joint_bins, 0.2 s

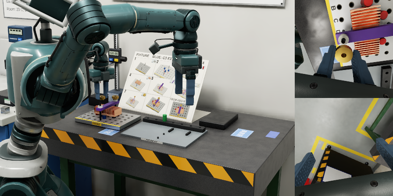R joints -20 135 31 102 -49 85 -150, 411 -304 323, 0 0 -100, 0 100 0, 110. L joints 112 112 -106 138 -92 99 144, 234 405 136, 0 0 -100, 89 45 0, 29. Torso joints 365. Base. Camera 88 -1490 659, 17 95 -27, 98 -18 0

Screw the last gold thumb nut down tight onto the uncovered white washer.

128 128 128 128 128 128 128 255 124 133 126 128 122 125 130 3 128 128 128 128
